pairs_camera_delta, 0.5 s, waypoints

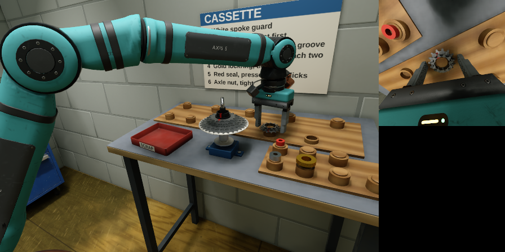R 259 -1 699, 9 91 41, -70 -23 67, 74. Base. Camera 351, -10 -91 -41

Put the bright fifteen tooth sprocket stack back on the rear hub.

position x=+0 y=+1 z=+1 rotation rx=+0.0 ry=+0.1 rz=-0.2 grip=-35 | base forward=+0 left=+0 turn_left=+0.0
